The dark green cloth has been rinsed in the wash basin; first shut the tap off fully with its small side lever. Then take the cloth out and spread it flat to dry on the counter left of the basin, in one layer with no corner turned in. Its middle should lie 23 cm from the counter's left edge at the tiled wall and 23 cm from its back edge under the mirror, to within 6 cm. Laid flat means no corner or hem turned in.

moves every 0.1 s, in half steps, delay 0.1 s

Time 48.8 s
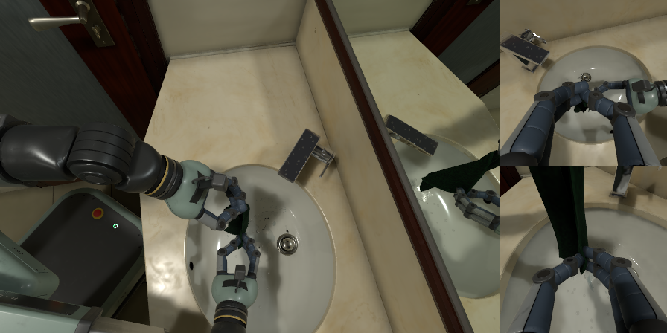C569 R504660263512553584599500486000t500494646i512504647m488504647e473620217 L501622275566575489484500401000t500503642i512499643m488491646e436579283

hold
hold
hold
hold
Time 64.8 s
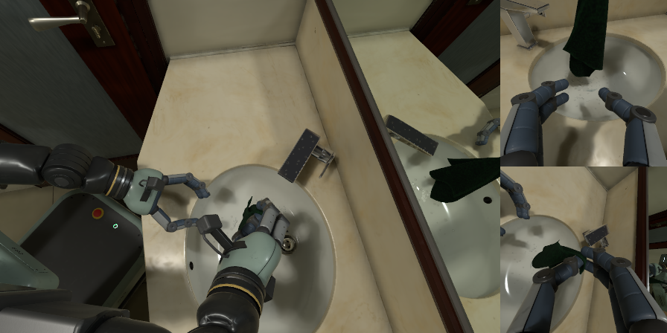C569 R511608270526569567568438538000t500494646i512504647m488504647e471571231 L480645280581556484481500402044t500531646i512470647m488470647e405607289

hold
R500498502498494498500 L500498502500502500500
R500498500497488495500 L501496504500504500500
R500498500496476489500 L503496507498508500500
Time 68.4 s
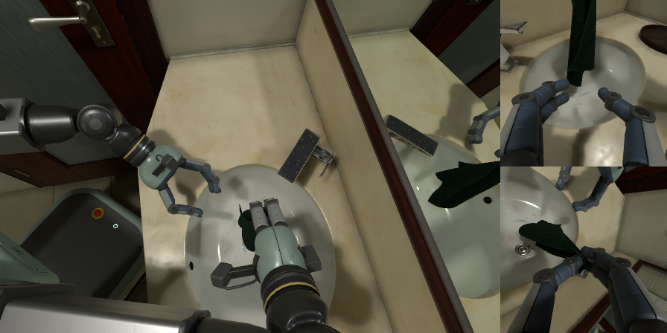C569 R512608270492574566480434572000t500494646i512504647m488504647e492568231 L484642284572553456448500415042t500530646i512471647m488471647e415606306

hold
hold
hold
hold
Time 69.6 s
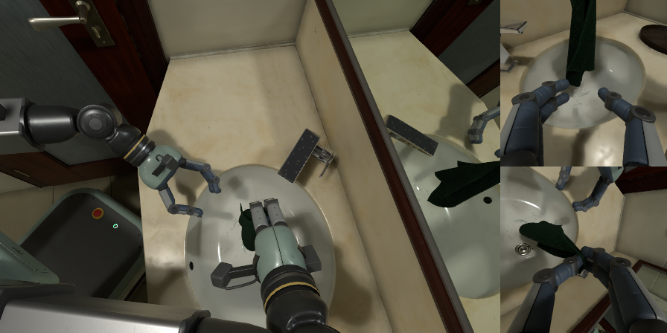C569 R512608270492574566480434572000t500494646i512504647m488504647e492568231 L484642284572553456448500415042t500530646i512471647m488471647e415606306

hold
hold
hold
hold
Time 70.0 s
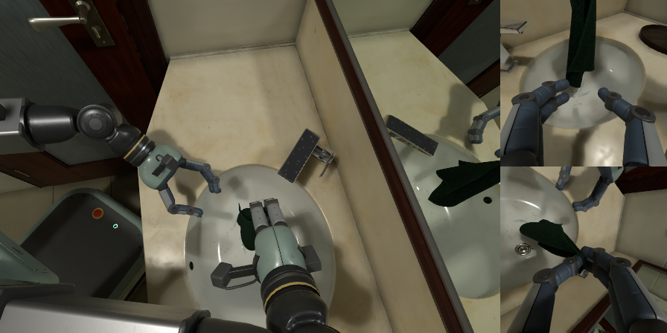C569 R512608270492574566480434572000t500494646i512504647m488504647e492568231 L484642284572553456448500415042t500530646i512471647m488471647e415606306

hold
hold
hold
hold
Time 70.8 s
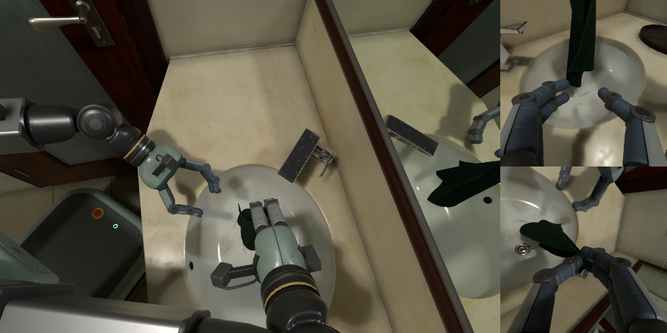C569 R512608270492574566480434572000t500494646i512504647m488504647e492568231 L484642284572553456448500415042t500530646i512471647m488471647e415606306

hold
hold
hold
hold
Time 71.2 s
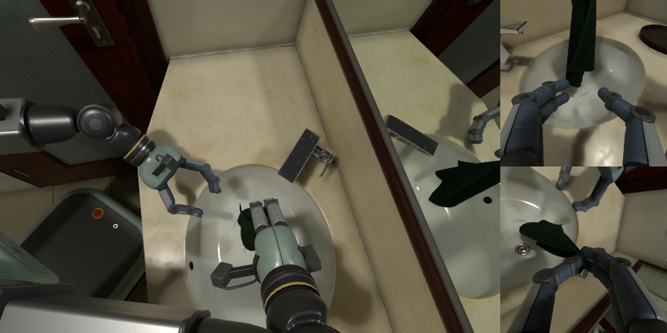C569 R512608270492574566480434572000t500494646i512504647m488504647e492568231 L484642284572553456448500415042t500530646i512471647m488471647e415606306

hold
hold
hold
hold
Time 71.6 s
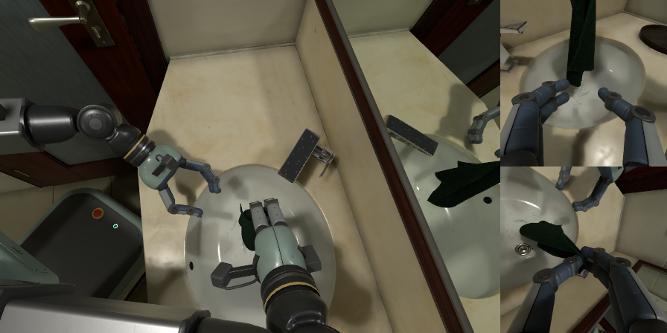C569 R512608270492574566480434572000t500494646i512504647m488504647e492568231 L484642284572553456448500415042t500530646i512471647m488471647e415606306

hold
hold
hold
hold
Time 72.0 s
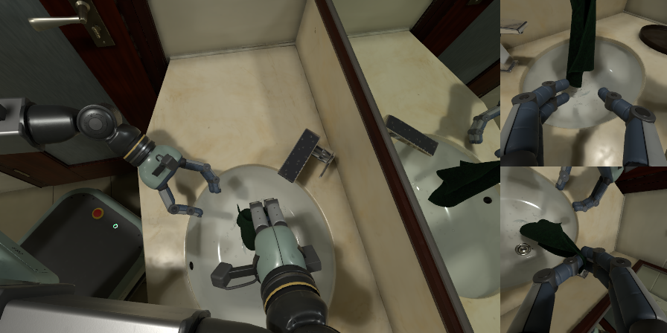C569 R512608270492574566480434572000t500494646i512504647m488504647e492568231 L484642284572553456448500415042t500530646i512471647m488471647e415606306

L518506504497514497500t500501500i500499500m500499500
L537510508493528492500t500502500i500498500m500498500
L553516510490542490500
L558514508490546488500i500498500
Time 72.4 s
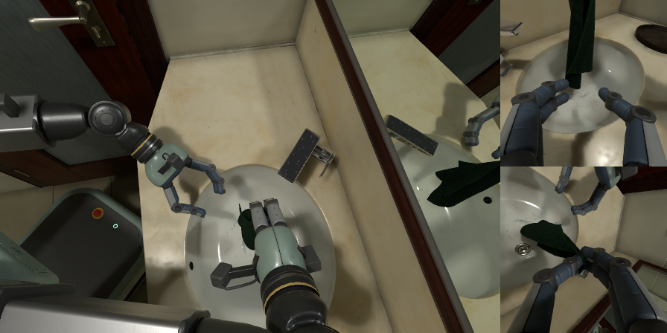C569 R512608270492574566480434572000t500494646i512504647m488504647e492568231 L487643284569551449441499419044t500531646i512470647m488470647e419608309

L553512503492538488500
L548510496494528490500
L540510486495516495500
L534508477i500501500
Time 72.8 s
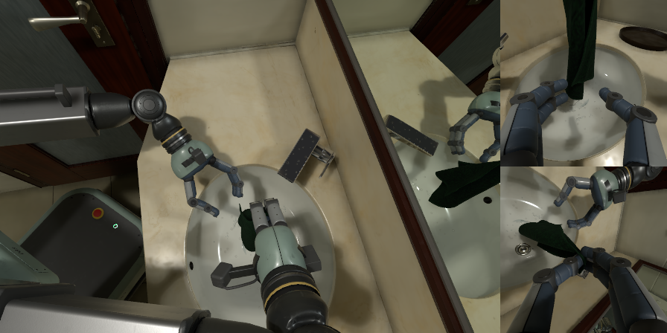C569 R512608270492574566480434572000t500494646i512504647m488504647e492568231 L495645284560545434426500433046t500532646i512469647m488469647e433613318

L529506471
L527504471
L519502480
hold
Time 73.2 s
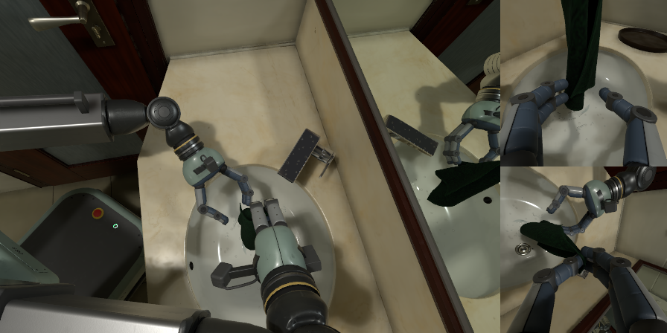C569 R512608270492574566480434572000t500494646i512504647m488504647e492568231 L500647279559544432424499435046t500532646i512469647m488469647e440616316

hold
hold
hold
hold
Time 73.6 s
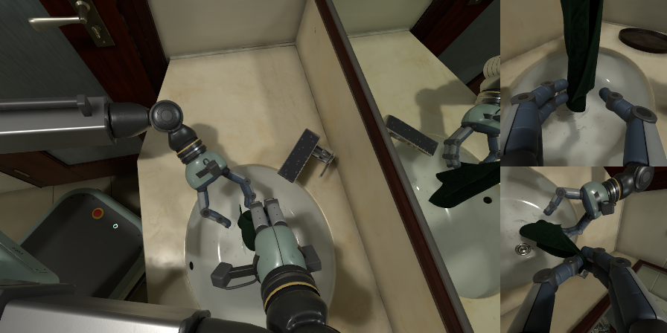C569 R512608270492574566480434572000t500494646i512504647m488504647e492568231 L501647278559544432424499435046t500532646i512469647m488469647e441616315

hold
hold
hold
L500498500t500498500i500501500m500501500
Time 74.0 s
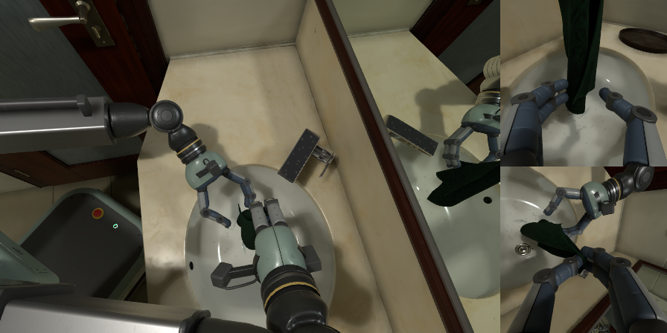C569 R512608270492574566480434572000t500494646i512504647m488504647e492568231 L501647278559544432424499434046t500532646i512469647m488469647e441616315

L500498498t500493498i500504499m500505499
Lt500494500i500505500m500505500
Lt500495500i500505500m500505500
Lt500496500i500504500m500505500
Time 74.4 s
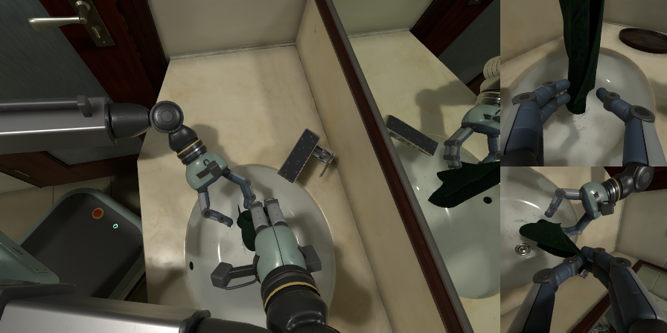C569 R512608270492574566480434572000t500494646i512504647m488504647e492568231 L501647278559544432424499434037t500527645i512473646m488473646e441616314

Lt500495500i500505500m500505500
Lt500495500i500505500m500505500
Lt500495500i500505500m500505500
Lt500495500i500505500m500505500
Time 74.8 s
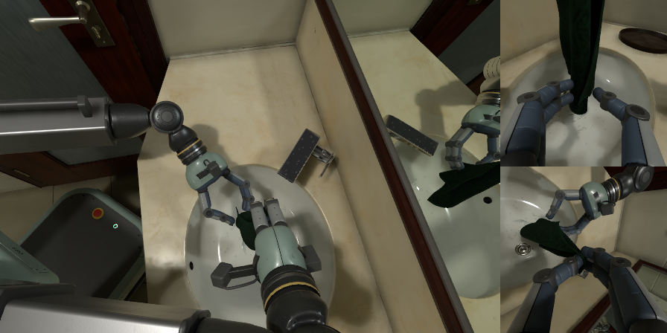C569 R512608270492574566480434572000t500494646i512504647m488504647e492568231 L501647278559544432424499434026t500522645i512478647m488478647e441616314

Lt500495500i500505500m500505500
Lt500495500i500505500m500505500
Lt500495500i500505500m500505500
Lt500495500i500505500m500505500
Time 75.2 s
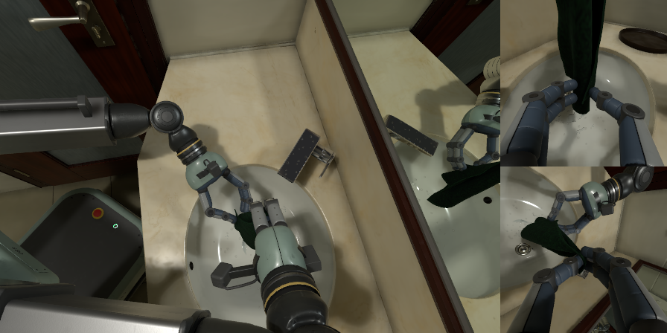C569 R512608270492574566480434572000t500494646i512504647m488504647e492568231 L501647278559544432424499434015t500516645i512483647m488484647e441616314

Lt500495500i500505500m500505500
Lt500495500i500505500m500505500
Lt500495500i500505500m500505500
Lt500495500i500505500m500505500
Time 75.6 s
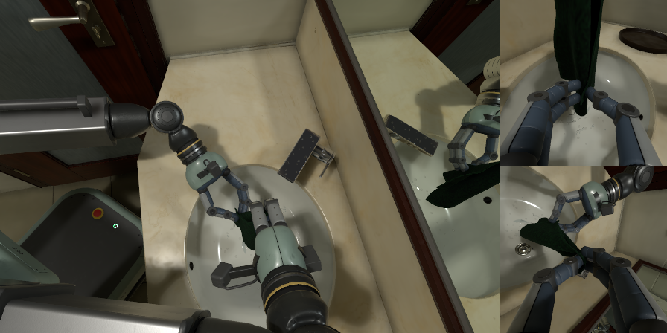C569 R512608270492574566480434572000t500494646i512504647m488504647e492568231 L501647278559544432424499434004t500510646i512489647m488489647e441616314

Lt500495500i500505500m500505500
Lt500494500i500506500m500506500
Lt500493499i500507499m500507499
Lt500498499i500508499m500508499
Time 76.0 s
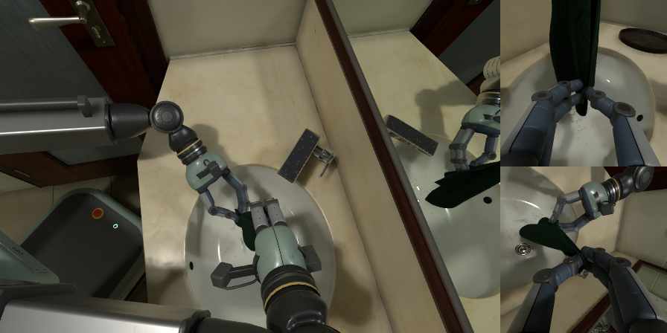C569 R512608270492574566480434572000t500494646i512504647m488504647e492568231 L501647278559544432424499434000t500508647i512491648m488492648e441616314

Lt500492496i500507497m500506497
Lt500481491i500515493m500514493
Lt500471484i500521489m500520489
Lt500468480i500525486m500524487
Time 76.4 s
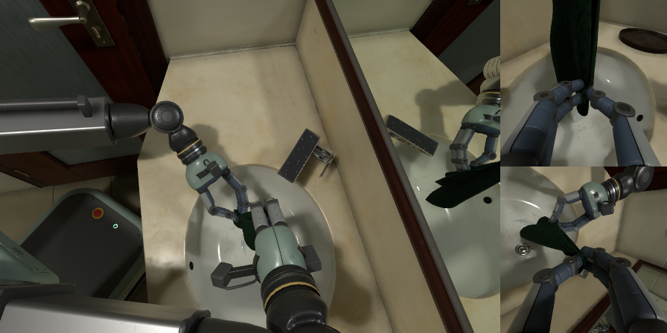C569 R512608270492574566480434572000t500494646i512504647m488504647e492568231 L501647278559544432424499434000t500508647i512493648m488494648e441616314

hold
Lm500523487
hold
hold
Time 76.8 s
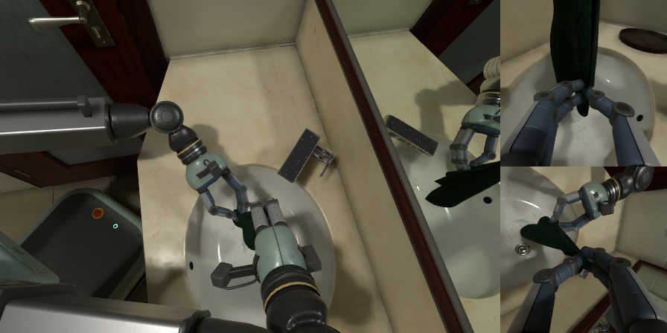C569 R512608270492574566480434572000t500494646i512504647m488504647e492568231 L501647278559544432424499434000t500507647i512493648m488495647e441616314

hold
hold
hold
hold
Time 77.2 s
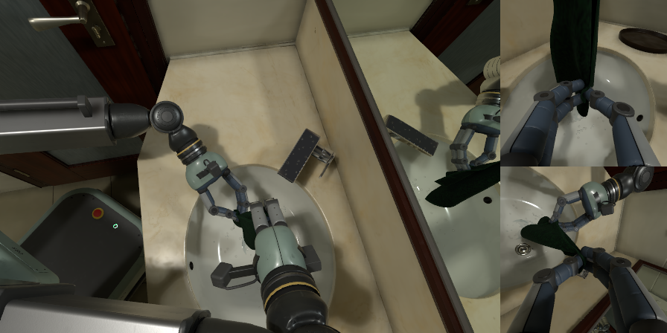C569 R512608270492574566480434572000t500494646i512504647m488504647e492568231 L501647278559544432425499434000t500507647i512493648m488495647e441616314

hold
hold
hold
hold
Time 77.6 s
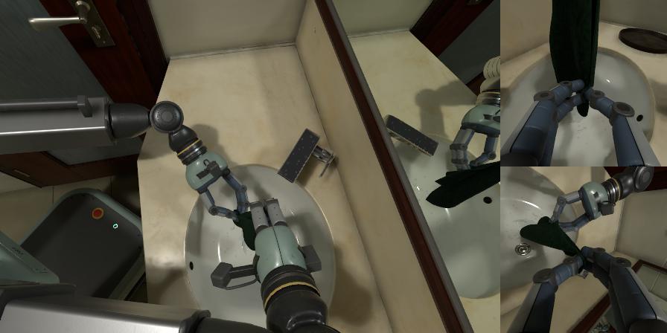C569 R512608270492574566480434572000t500494646i512504647m488504647e492568231 L501647278559544432425499434000t500507647i512493648m488495647e441616314

hold
hold
hold
hold
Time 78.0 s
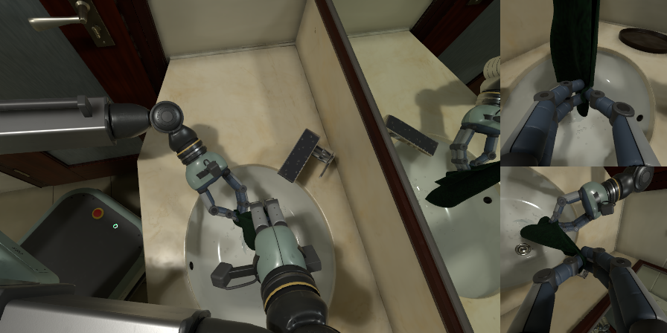C569 R512608270492574566480434572000t500494646i512504647m488504647e492568231 L501647278559544432424499434000t500507647i512493648m488495647e441616314

hold
hold
L498496502
R498496502502504502500 L492492507504498499500
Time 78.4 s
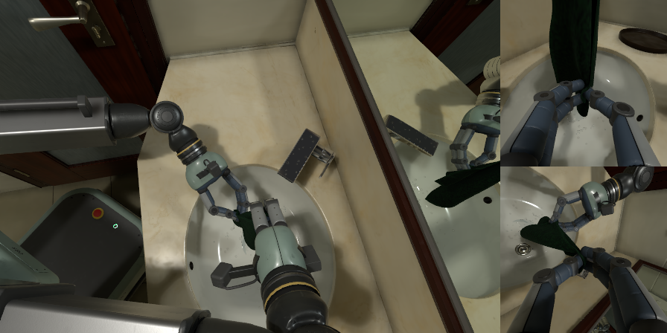C569 R512608270492574566480434572000t500494646i512504647m488504647e492568231 L501647278559544432425499434000t500507647i512493648m488495647e441616314

R497496503503510505500 L485488513510496500500
R499498504504522511500 L474476525518490500500
R499498506505532515500 L464466535527486500500
R498498508506538520500 L459458540531482499500
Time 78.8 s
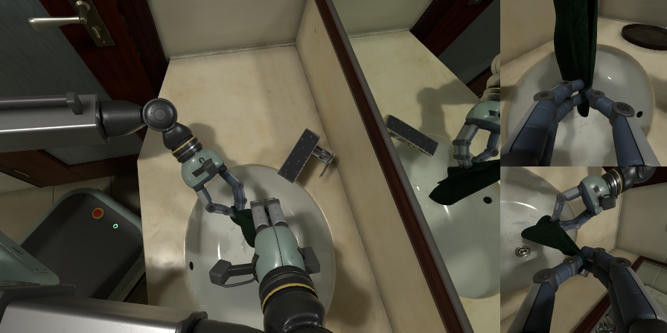C569 R512608270494573568487432572000t500494646i512504647m488504647e491568231 L499645280561548437426503432000t500507647i512493648m488495647e439613314

R498498508508540520500 L456452544535482499500
R500498510507542522500 L458450542535480499500
R500500508507542522500 L462446541535480499500
R500500508507542522500 L465446537535480499500
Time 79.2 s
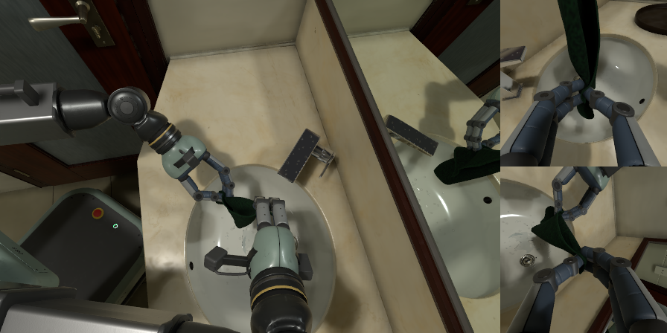C569 R512608271501570571511429570000t500494646i512504647m488504647e487570230 L493639287567558453434517427000t500507647i512493648m488495647e429603312

R500500508507542522500 L470442536537480500500
R500498510506542522500 L470442534537480500500
R498498510506542522500 L472440535537480500500
R498498510506542522500 L476438536535480499500
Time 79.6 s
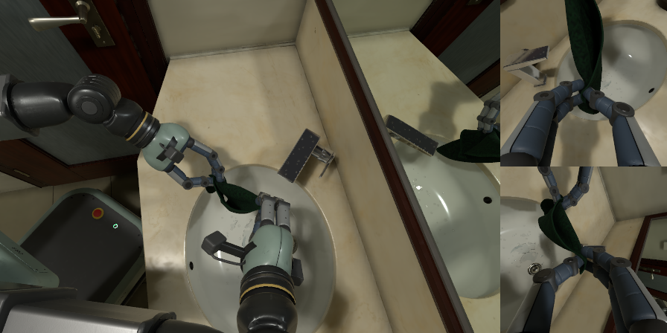C569 R513609273509568573535429562000t500494646i512504647m488504647e483572231 L488630293571565473442532425000t500507647i512493648m488495647e421592307

R498498510507544522500 L478436534535480499500
R500500510507542522500 L481434531535480499500
R500500510507542522500 L483432529535480499500
R500500510506542520500 L486432526535482499500
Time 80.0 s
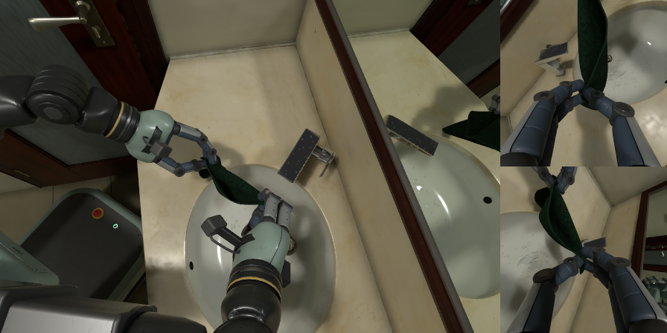C569 R513609274518567572556433548000t500495646i512504647m488504647e478572232 L485621299573568493450546427000t500507647i512493648m488495647e416582301

R500498510506540520500 L489434522533482499500
R498498508505532515500 L492446517527486500500
R499498506504522511500 L495460511518490500500
L498476508511494498500
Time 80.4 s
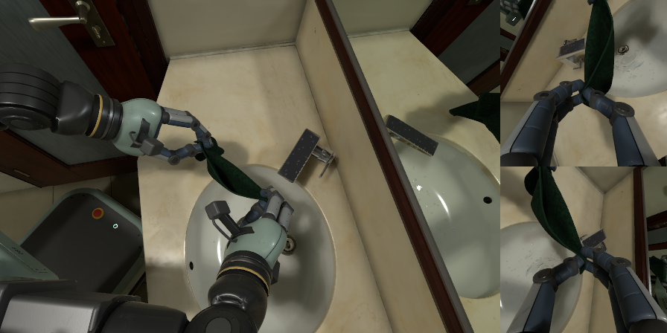C569 R513609275526567570571438533000t500495646i512504647m488504647e473573234 L484611302573568511456558431000t500507647i512493648m488495647e414574295

hold
hold
hold
hold
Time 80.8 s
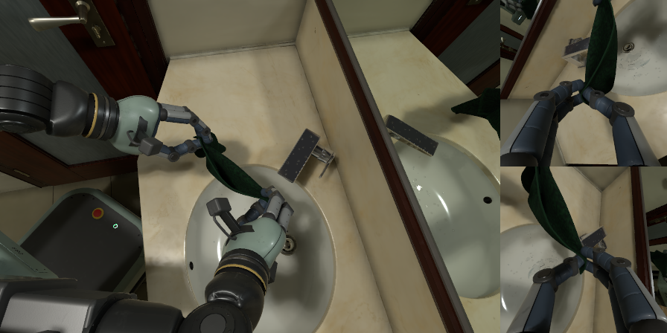C569 R513609275527567569573439530000t500495646i512504647m488504647e472573235 L484609303573567515458561433000t500507646i512493648m488495647e414573293

hold
hold
hold
hold
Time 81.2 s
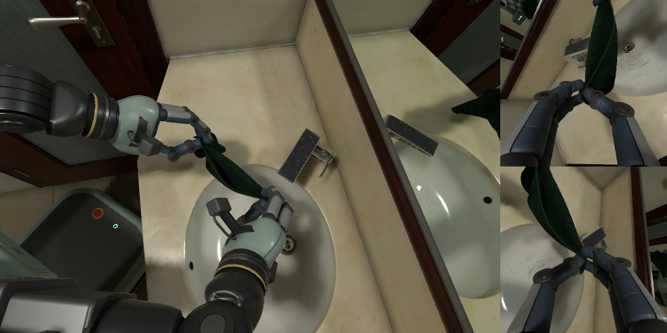C569 R513609275527567569573439530000t500495646i512504647m488504647e472573235 L484609303573567515458561433000t500507646i512493648m488495647e414573293

hold
hold
hold
hold
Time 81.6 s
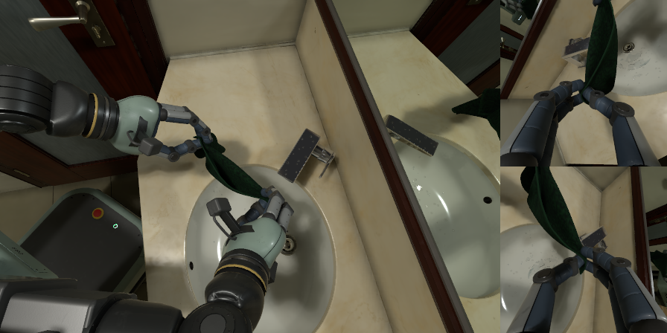C569 R513609275527567569573439530000t500495646i512504647m488504647e472573235 L484609303573567515458561433000t500507646i512493648m488495647e414573293

hold
hold
hold
hold
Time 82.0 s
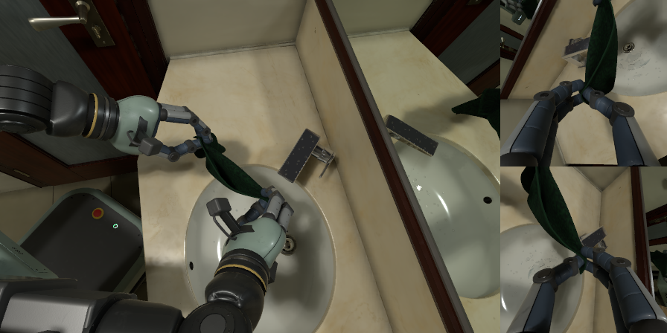C569 R513609275527567569573439530000t500495646i512504647m488504647e472573235 L484609303573567515458561433000t500507646i512493648m488495647e414573293

hold
hold
hold
hold
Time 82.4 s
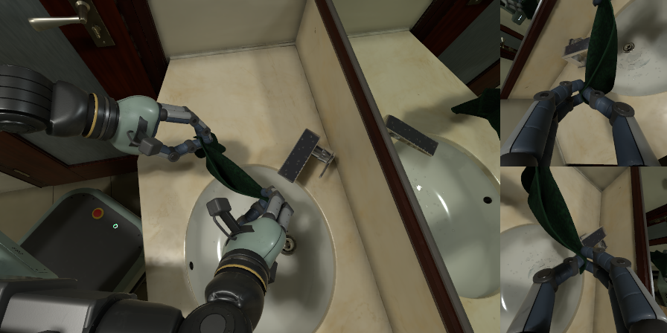C569 R513609275527567569573439530000t500495646i512504647m488504647e472573235 L484609303573567515458561433000t500507646i512493648m488495647e414573293

hold
hold
L498496502500506500500
L497496503500512498500t500475486i500520490m500518491
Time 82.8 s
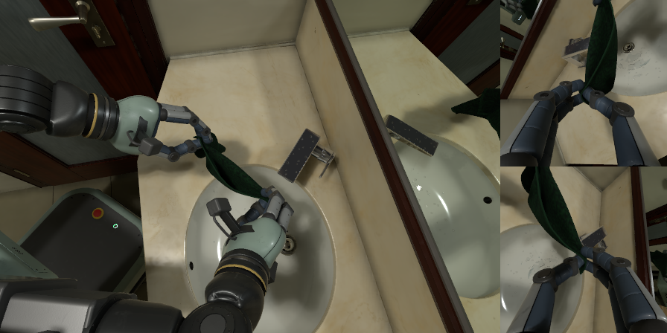C569 R513609275527567569573439530000t500495646i512504647m488504647e472573235 L484609303573567515458561433000t500507646i512493648m488495647e414573293

L497494505501522496500t500480490i500516492m500514493
L494490507499532494500t500484492i500513494m500511495
L494488511500538492500t500486494i500511495m500509496
L491486512500540492500t500488495i500510496m500507497
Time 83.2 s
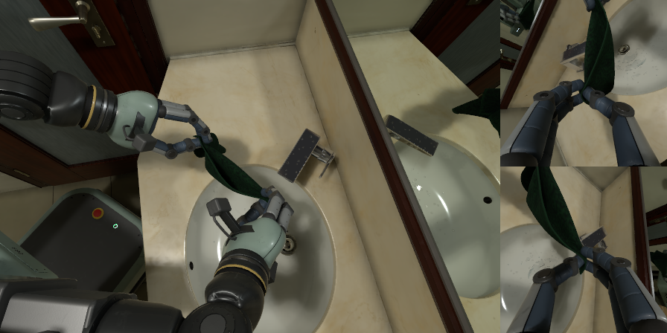C569 R513609275527567569573439530000t500495646i512504647m488504647e472573235 L483608303575566506451562438000t500507647i512492648m488495647e413573296

L491488512500534492500t500490496i500509496m500506497
L489488512499528494500i500508497m500506498
L489490512t500492497m500505498
L489492512i500507497
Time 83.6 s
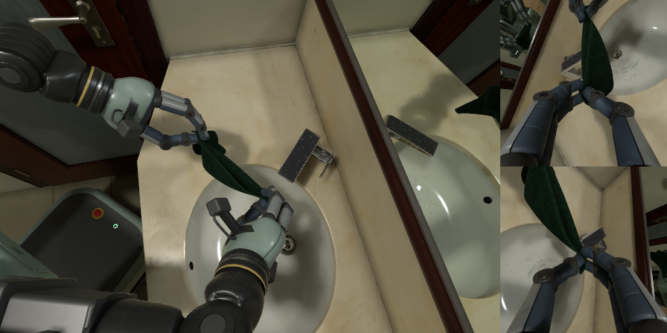C569 R513609275527567569573439530000t500495646i512504647m488504647e472573235 L482607304578563492443564448000t500507647i512492648m488494648e411573305

hold
Lt500493497m500505498
L497498503500500498500i500507497
hold
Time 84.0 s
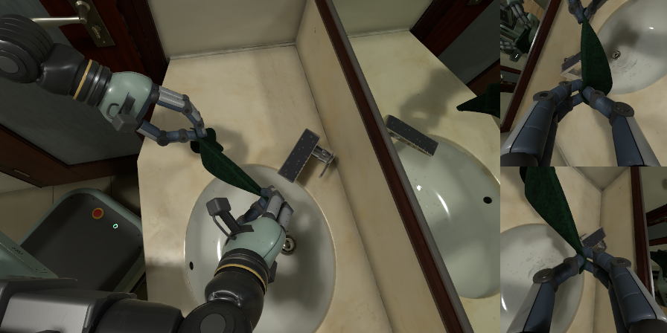C569 R513609275527567569573439530000t500495646i512504647m488504647e472573235 L481606305578562490442564449000t500507647i512491649m488494648e410573307

hold
hold
hold
Lm500504498
